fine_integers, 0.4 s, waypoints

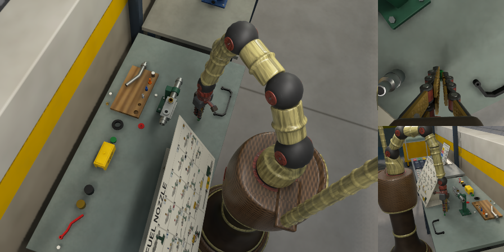R 377 -336 56, 0 0 -100, -57 -82 0, 4. Base. Camera 374 526 1556, 2 -46 -89, -97 -23 9
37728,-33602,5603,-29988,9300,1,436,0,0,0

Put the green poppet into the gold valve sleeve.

43659,-32061,18623,-30750,6518,8,0,3,23,1
